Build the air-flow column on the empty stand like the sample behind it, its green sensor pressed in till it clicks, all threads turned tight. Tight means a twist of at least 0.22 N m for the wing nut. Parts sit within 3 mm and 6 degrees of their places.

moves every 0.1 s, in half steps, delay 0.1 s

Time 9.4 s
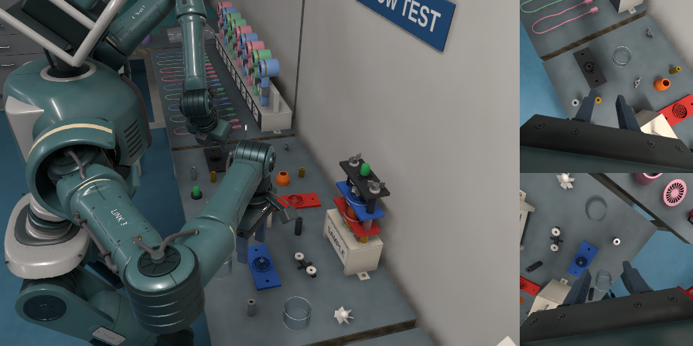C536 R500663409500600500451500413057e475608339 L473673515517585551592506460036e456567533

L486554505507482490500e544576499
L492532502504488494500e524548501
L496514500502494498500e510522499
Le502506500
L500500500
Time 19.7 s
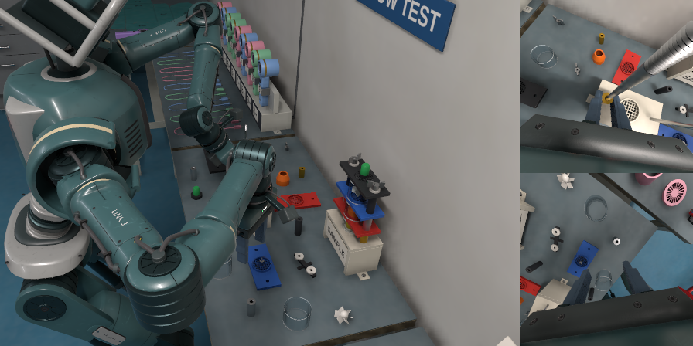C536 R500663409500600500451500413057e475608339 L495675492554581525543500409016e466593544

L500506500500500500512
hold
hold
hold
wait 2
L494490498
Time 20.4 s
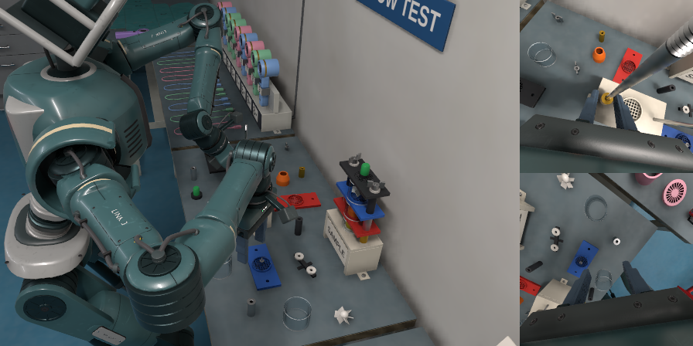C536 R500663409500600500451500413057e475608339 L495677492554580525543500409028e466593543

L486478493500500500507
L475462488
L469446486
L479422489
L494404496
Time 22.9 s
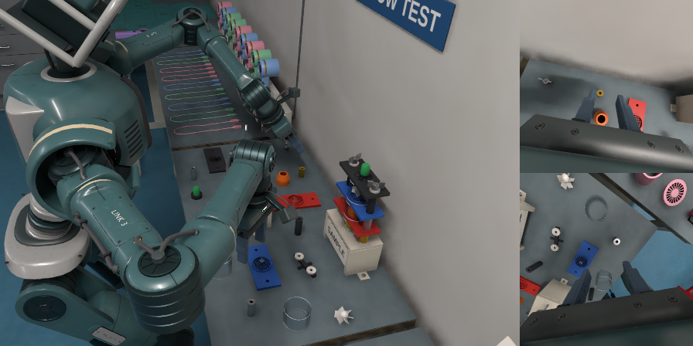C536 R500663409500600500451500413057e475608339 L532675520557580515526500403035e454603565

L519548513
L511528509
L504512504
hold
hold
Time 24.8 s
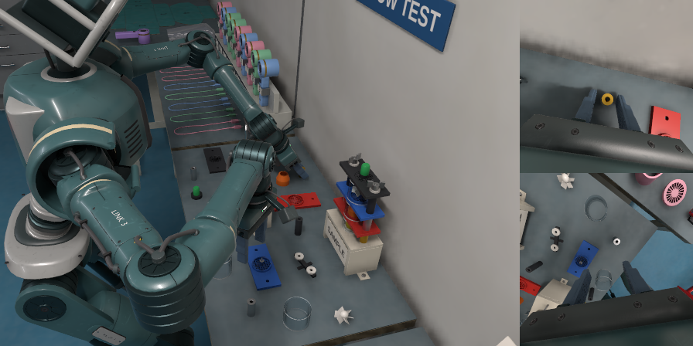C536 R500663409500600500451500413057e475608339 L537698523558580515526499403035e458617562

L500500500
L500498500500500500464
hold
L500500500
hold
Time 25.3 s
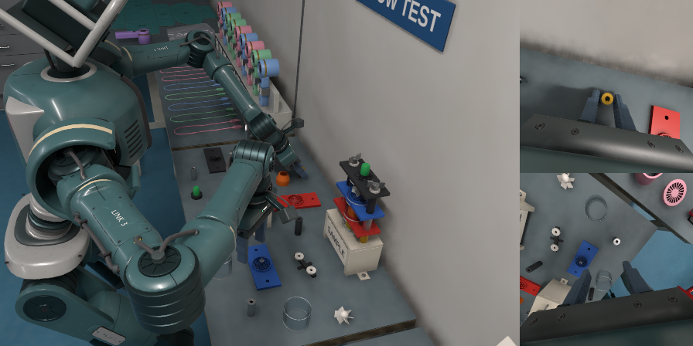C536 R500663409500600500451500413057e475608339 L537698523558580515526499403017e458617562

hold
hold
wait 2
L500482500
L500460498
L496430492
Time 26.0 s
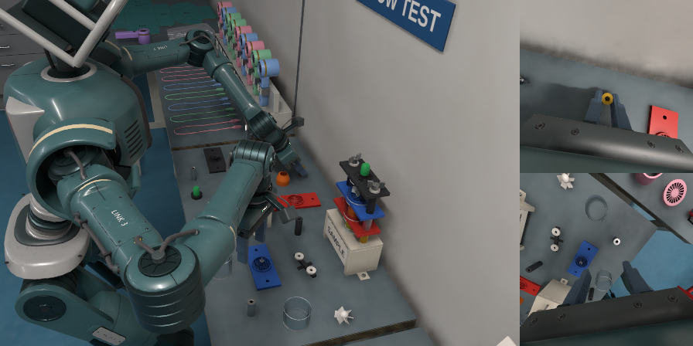C536 R500663409500600500451500413057e475608339 L537694523558580515526499403016e458615562

L491410485
L487400479e490440505
L487400479e490438501
L487398479
L487400479
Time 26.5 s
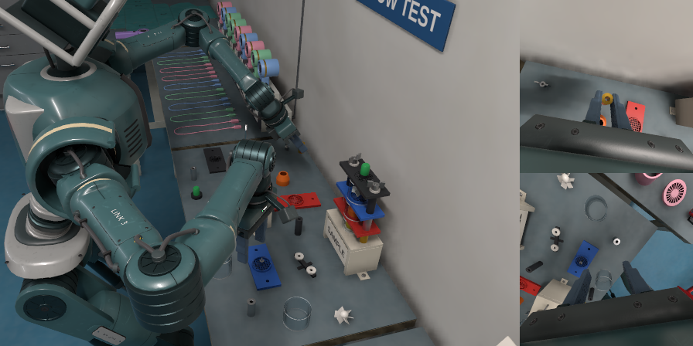C536 R500663409500600500451500413057e475608339 L534671518558580515526499403016e455603564

L487400477
L484404473
L473420458
L462438438
L455450427
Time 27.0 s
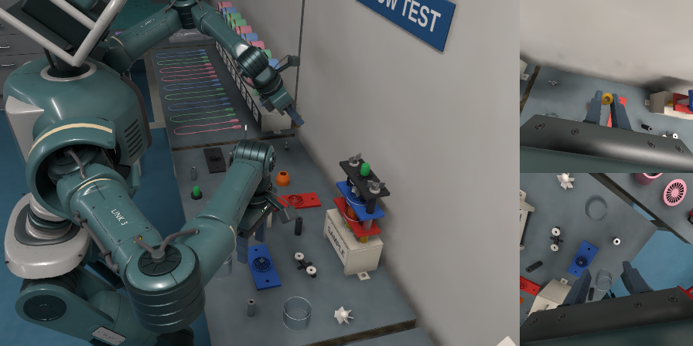C536 R500663409500600500451500413057e475608339 L527645508558580515526500403016e453588561

L451456421
L449458419e511456453
L449460419
L449460419
L451464419
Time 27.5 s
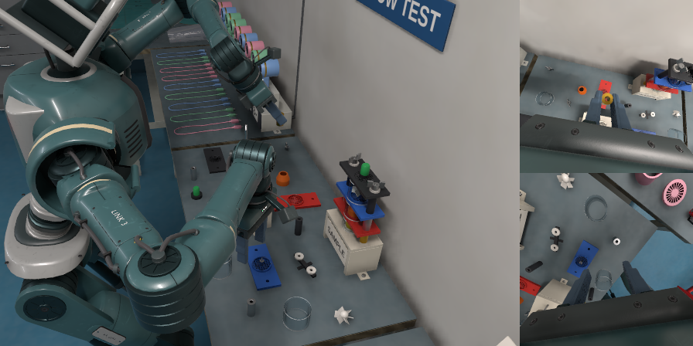C536 R500663409500600500451500413057e475608339 L514634488558580516526500403016e455579551

L451484421
L453510425
L462522440
L475522459
L489514481
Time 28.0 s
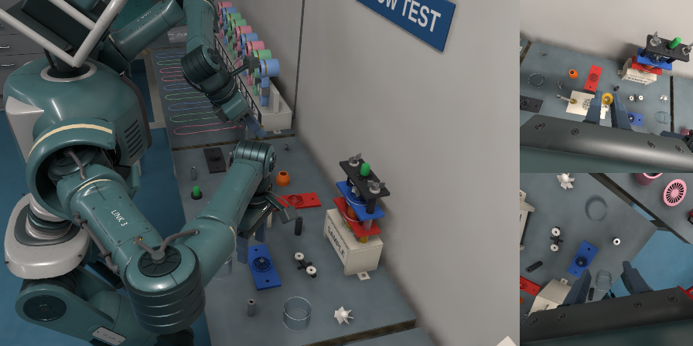C536 R500663409500600500451500413057e475608339 L502634469558580516526500404016e461573533

L496506494
hold
hold
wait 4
L502504500
L502508500
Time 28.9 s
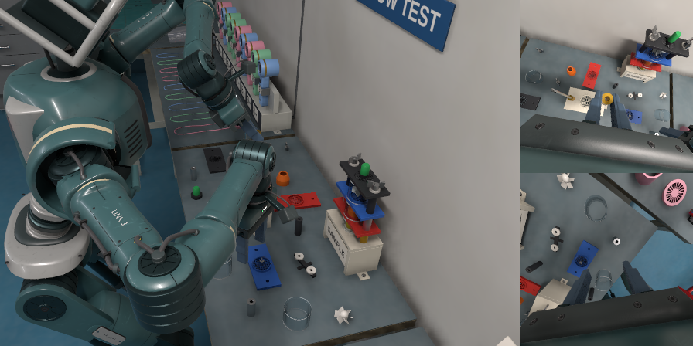C536 R500663409500600500451500413057e475608339 L502635468557580515526500403016e461574533

L500512500
L498512500
L500510500
L500510500
L500510500
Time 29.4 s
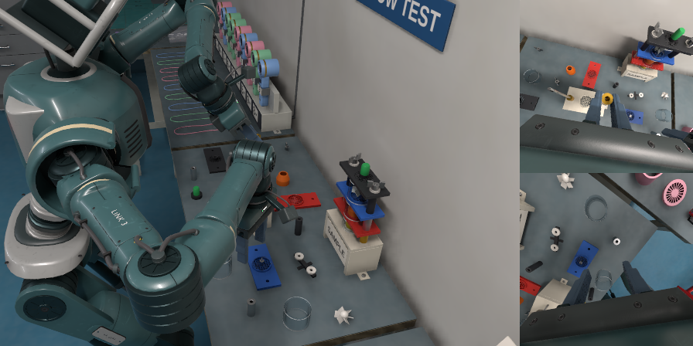C536 R500663409500600500451500413057e475608339 L502638468557580515526500403016e462575532

L500510500
L500510500
L500512500
L500512500
L500508500
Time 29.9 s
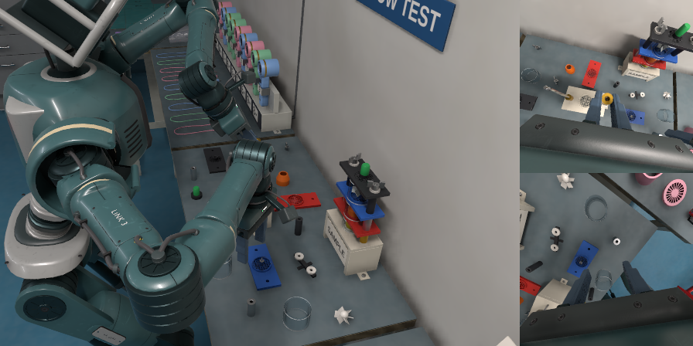C536 R500663409500600500451500413057e475608339 L502641468557580515526500403016e463576532

hold
hold
hold
L500518500
L500538500
L500562500
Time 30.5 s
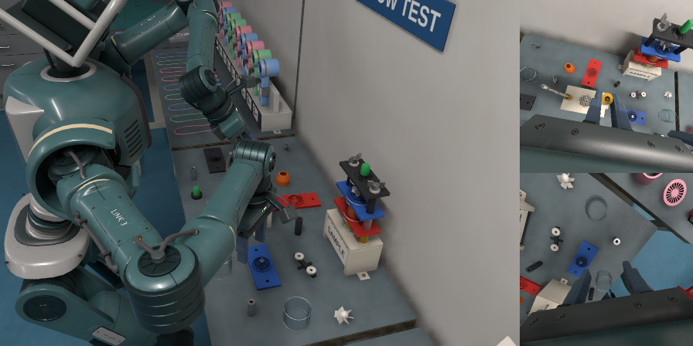C536 R500663409500600500451500413057e475608339 L502644468557581515526500403016e464577532

L500578500
L500584500
L500584500
L500582500
L500576500
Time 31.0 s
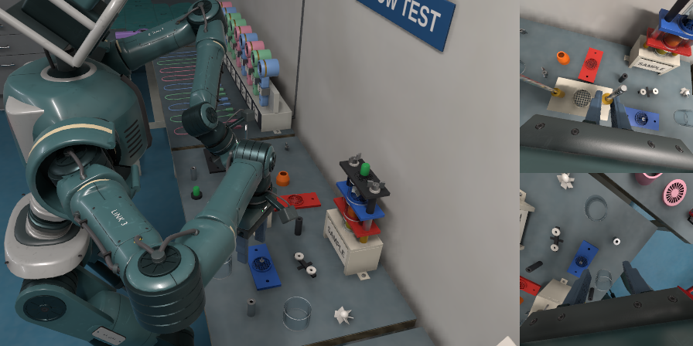C536 R500663409500600500451500413057e475608339 L501665468557581515526500403016e469587528

L500556500
L498534500
L500518500
L500508500500500500512
hold
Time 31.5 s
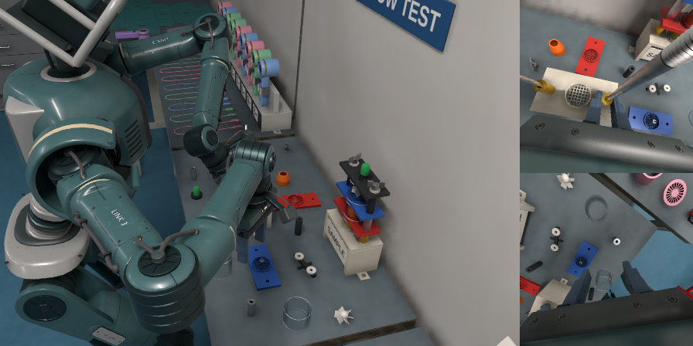C536 R500663409500600500451500413057e475608339 L501676468557581515526500403017e472595526

hold
hold
hold
hold
L494490496e498486496
L484478495500500500540
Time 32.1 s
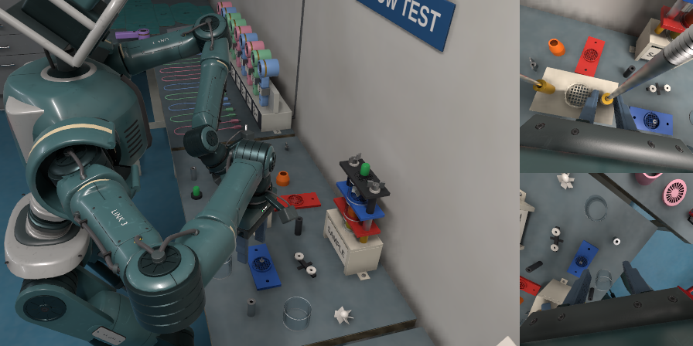C536 R500663409500600500451500413057e475608339 L501676468557581515526500403028e472595526

L471464492500500500540
L457456493500496502540
L430470500498482506500
L408492510495468512500
L416506529491460515500
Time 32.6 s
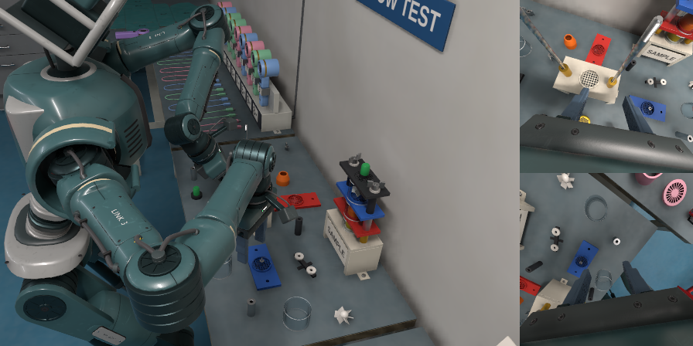C536 R500663409500600500451500413057e475608339 L488668467553582519534500406066e471589524

R498500502 L437512550491458513500
R497504510 L467516576489458511500
R491508521 L488518595485460511500
R482516539 L498520602485460511500
R474522558 L500520602485460509500
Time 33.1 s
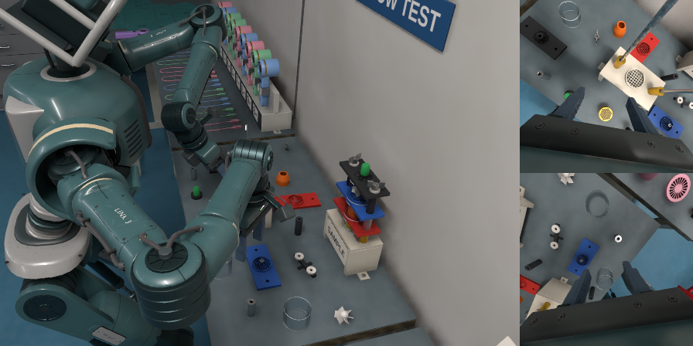C536 R499664413500600500451500413057e477607340 L477671485535590526567495426074e469592537

R467530574e562488558 L500520600485460509500
R461534585e569486574 L500520602485460509500
R459534589 L500520602487460509500e422516595
R459534589 L502518600487460509500e419516581
R460536591 L502518600487460509500e414520573
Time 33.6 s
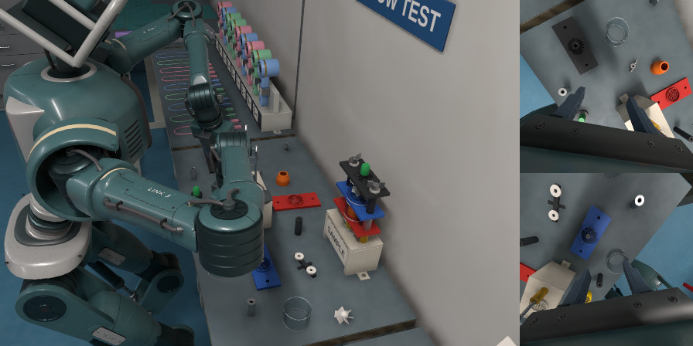C536 R489673434500600499451500413057e493605358 L477677513517596523590494457074e451598567

R460536591 L500520600485460509500e410522566
R459536589502500500500 L502518600485460509500
R459536589 L506518594487460509500
R461540587 L521522575484460507500
R463542582 L541524554484460503500
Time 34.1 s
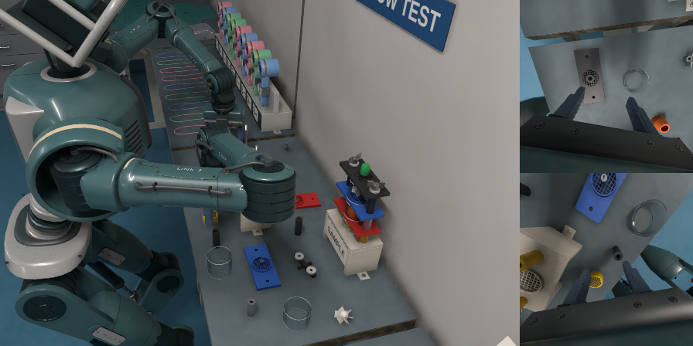C536 R478683458500600500451500413057e506610388 L479682539502599512600499494074e428604583

R470534564 L564526526486462501500
R481524543 L574528503488466499500
R491514521 L562522494490476499500
L540514496494484498500
R500500500 L518506499498492498500
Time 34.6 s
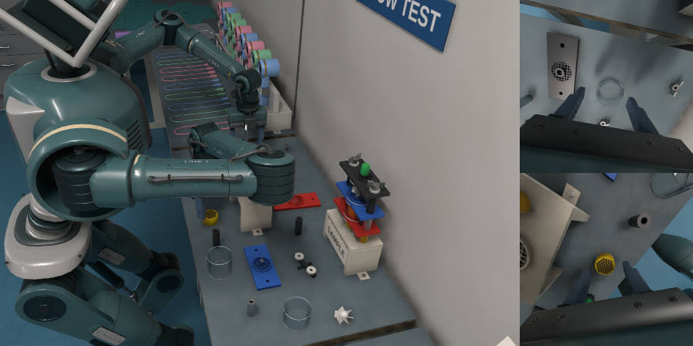C536 R472690471500600500451500413057e507616407 L494689543499600500597501524074e433609581

hold
hold
hold
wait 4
R500506500
R500516500
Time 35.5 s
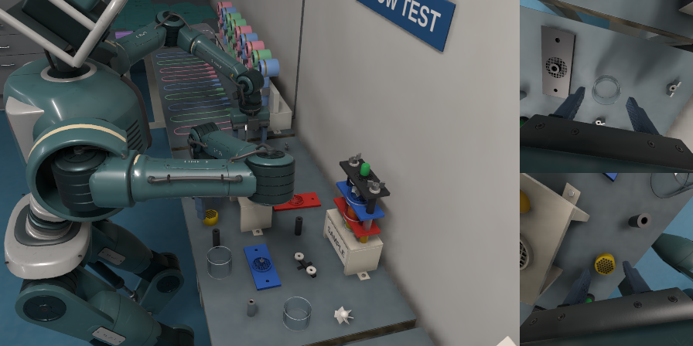C536 R473690471500600500451500413057e507616407 L496689543500600500597500526074e435609580

R500528500
R500534500
R500530498
R500520498
R500510500
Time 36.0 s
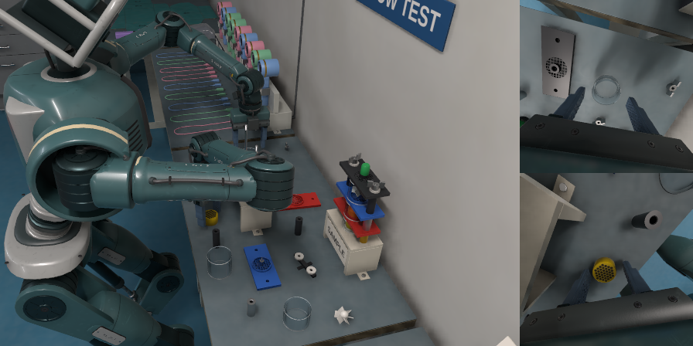C536 R473697471500600500451500413057e507620408 L496689543500600500597500526074e435609580

hold
hold
hold
R500500500500500500476
hold
hold
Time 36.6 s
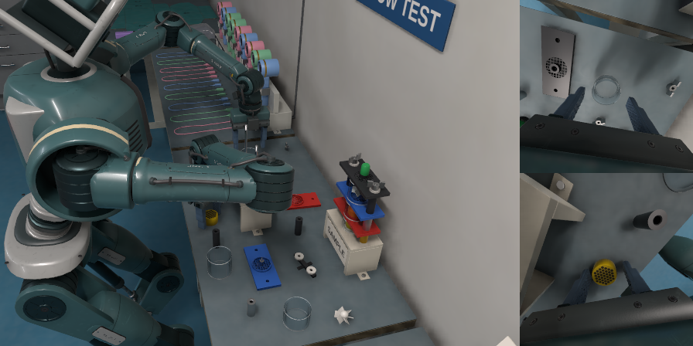C536 R473698471500600500451500413048e507621408 L496689543500600500597500526074e435609580

hold
hold
hold
R500500500500500500494
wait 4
R500482500
R502460500
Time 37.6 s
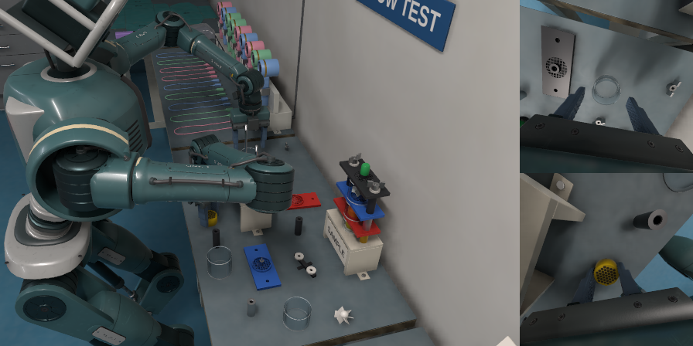C536 R473698471500600500451500413038e507621408 L496689543500600500597500526074e435609580

R510434505500502500500
R523416509500504500500
R529406510500504500500
R531406512500504500500e497440488
R533406514500504500500
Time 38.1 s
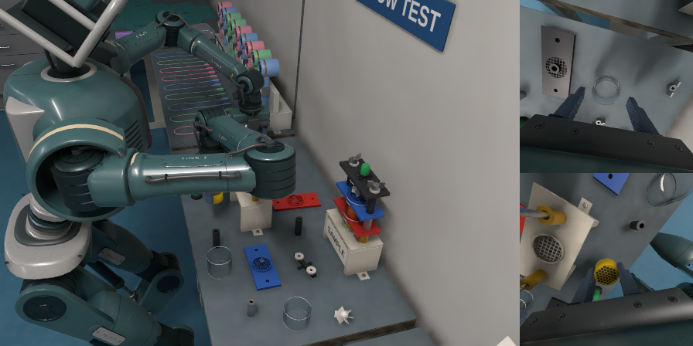C536 R478675473500600501448501415038e507607404 L496689543500600500597500526074e435609580

R537410516500506500500
R549420519500506500500
R562436524500504500500
R566458526500504500500
R562482524500504500500
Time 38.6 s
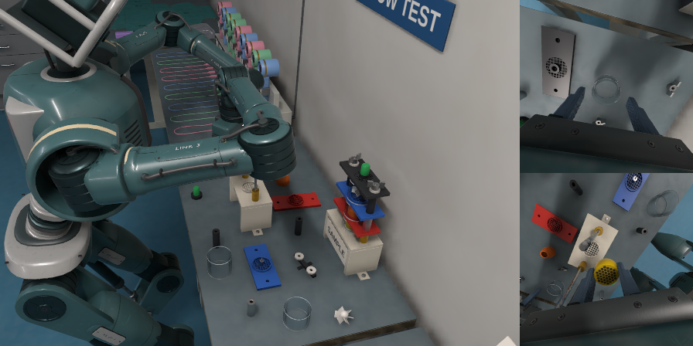C536 R490656478500600501445501417038e506599404 L496689543500600500597500526074e435609580

R545524517
R525560509
R508576504
R502574500
R500556500
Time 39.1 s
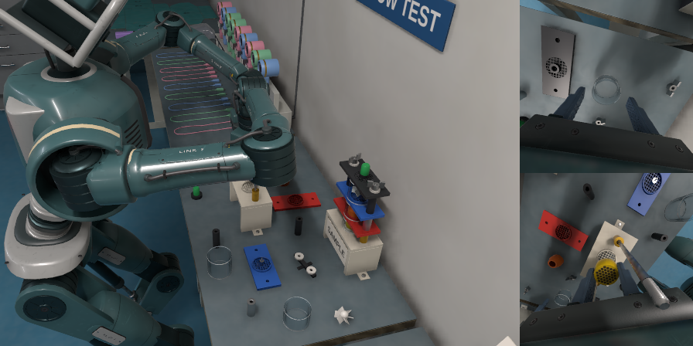C536 R499667481500600501443500418038e506605406 L496689543500600500597500526074e435609580

R500534500
hold
R498504500
hold
hold
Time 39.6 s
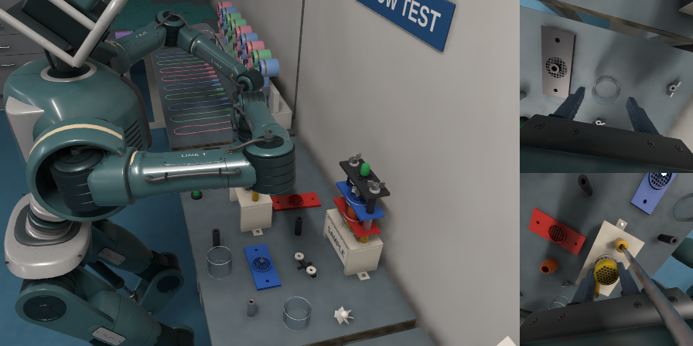C536 R498674481500600501443501418038e507609406 L496689543500600500597500526074e435609580

L500506500
L500516500
L500528500e506506498
L500534498e506508498
L500528498e506510498
